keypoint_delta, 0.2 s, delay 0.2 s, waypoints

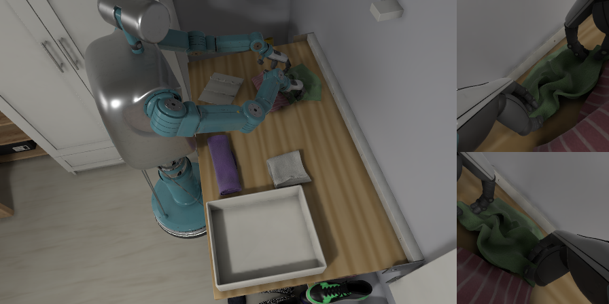R 189 1118 1009, 1 100 8, 95 -3 30, 14, tips 16 36 121, 21 62 123, 4 68 123. L 145 1119 1177, 4 100 -6, -99 3 -13, 18, tips 16 -32 122, 21 -62 123, 4 -68 124. Base. Camera 1915, -9 84 54, 99 11 0

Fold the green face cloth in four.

R502504500513499504487501496t500508498i500493499m500495500 L499505499522499504486499499t501489497i500509498m500507499 B500500500
